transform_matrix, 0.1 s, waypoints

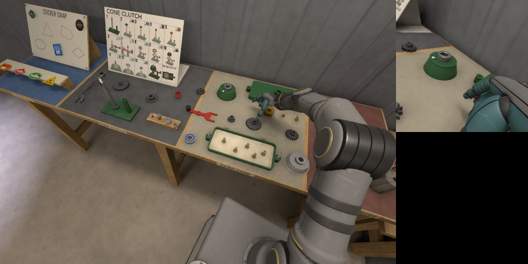R 564 230 880, -21 37 -91, 86 50 0, 60, tips 13 -11 103, 13 88 104, 5 36 63. Base. Camera 1 193 1459, 48 28 -83, 50 -87 0
matrix: -0.458 0.863 -0.211 0.564 0.781 0.505 0.367 0.230 0.424 0.003 -0.906 0.880; gripper: 0.060; thumb: 0.013 -0.011 0.103; index: 0.013 0.088 0.104; middle: 0.005 0.036 0.063
base: 0.000 0.000 0.000

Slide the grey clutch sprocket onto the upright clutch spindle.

matrix: -0.458 0.863 -0.211 0.565 0.782 0.505 0.365 0.231 0.422 0.002 -0.907 0.880; thumb: 0.013 -0.010 0.103; index: 0.013 0.089 0.104
base: -0.016 0.098 0.043
